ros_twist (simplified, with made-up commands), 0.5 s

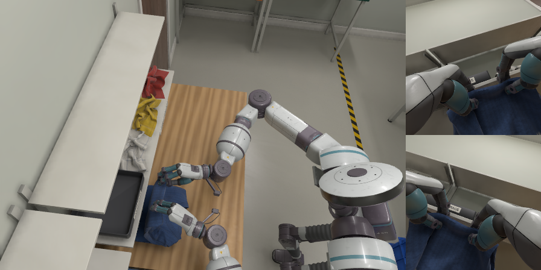R 838 -59 1034, 84 31 -44, 47 0 88, 2, tips 22 48 152, 30 70 154, 6 71 154. L 839 52 1033, 84 -32 -45, -48 -1 -88, 1, tips 23 -49 152, 29 -71 154, 6 -71 154. Base. Camera 692 512 2194, 0 -59 -81, -99 -10 7

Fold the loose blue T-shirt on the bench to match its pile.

right_twist: {linear: {x: -0.099, y: -0.001, z: 0.117}, angular: {x: 0.01, y: 0.36, z: 0.00}}
right_gripper: {position: 0.000}
right_thumb: {thumb_x: 0.000, thumb_y: 0.002, thumb_z: -0.002}
right_index: {index_x: 0.000, index_y: 0.000, index_z: 0.000}
right_middle: {middle_x: 0.000, middle_y: 0.000, middle_z: 0.000}
left_twist: {linear: {x: -0.099, y: 0.000, z: 0.117}, angular: {x: 0.01, y: 0.35, z: 0.00}}
left_gripper: {position: 0.000}
left_thumb: {thumb_x: 0.000, thumb_y: 0.000, thumb_z: 0.000}
left_index: {index_x: 0.000, index_y: 0.000, index_z: 0.000}
left_middle: {middle_x: 0.000, middle_y: 0.000, middle_z: 0.000}
cmd_vel: {linear: {x: 0.000, y: 0.000}, angular: {z: 0.000}}
